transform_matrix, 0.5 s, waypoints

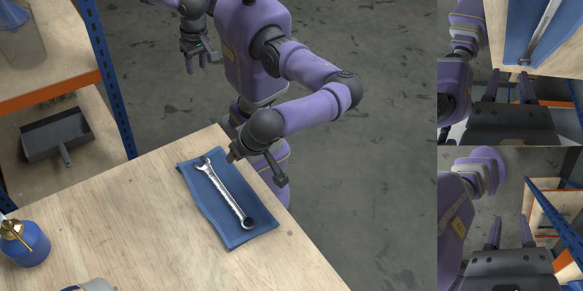R 250 48 1027, 0 0 -100, 99 11 0, 30. L 302 344 1006, 2 -41 -91, 100 2 1, 36. Camera 597 753 1661, -32 -54 -78, -86 51 0
right matrix: -0.113 0.994 0.003 0.250 0.994 0.113 -0.002 0.048 -0.002 0.002 -1.000 1.027; gripper: 0.030
left matrix: -0.019 1.000 0.016 0.302 0.914 0.024 -0.406 0.344 -0.406 0.007 -0.914 1.006; gripper: 0.036

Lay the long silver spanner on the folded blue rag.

right matrix: -0.112 0.994 0.005 0.251 0.994 0.112 0.003 0.048 0.002 0.005 -1.000 1.027
left matrix: -0.032 0.999 0.011 0.261 0.915 0.033 -0.403 0.325 -0.403 -0.002 -0.915 1.034
